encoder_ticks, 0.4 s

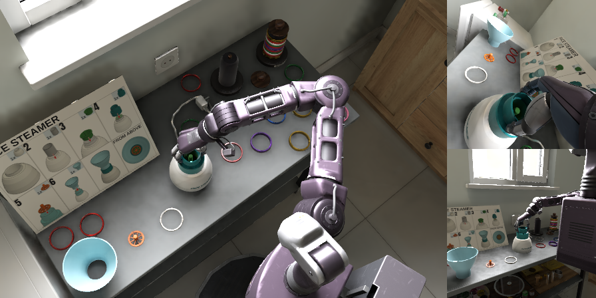R joints 112 70 -115 122 90 -46 8, 442 -184 134, 0 1 -100, 71 70 1, 48, tips 11 5 104, 21 65 105, 6 66 105, -8 36 47, -18 35 42. Torso joints 611. Base. Camera 167 222 1306, 16 -37 -91, -84 -53 7
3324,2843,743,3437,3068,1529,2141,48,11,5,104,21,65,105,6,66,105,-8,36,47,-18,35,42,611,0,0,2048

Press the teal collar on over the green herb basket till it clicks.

3291,2840,730,3429,3042,1558,2140,33,14,37,98,19,50,102,5,52,101,-9,35,47,-18,36,42,610,0,0,2048
